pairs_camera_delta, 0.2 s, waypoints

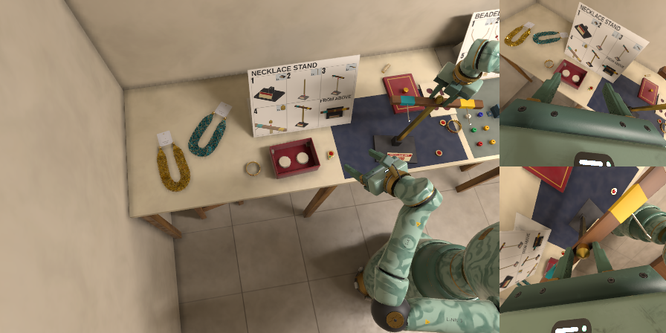R 603 -215 1060, -2 35 94, 79 58 -20, 36. L 319 -16 962, -41 -42 81, 85 -49 18, 79. Base. Camera 2109, 0 -33 -94

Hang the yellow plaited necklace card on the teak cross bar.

R: position x=+0 y=+0 z=+1 rotation rx=+0.5 ry=-10.1 rz=-27.2 | L: position x=+0 y=+0 z=+0 rotation rx=-0.1 ry=+0.5 rz=+0.4 | base forward=+0 left=+0 turn_left=+0.0
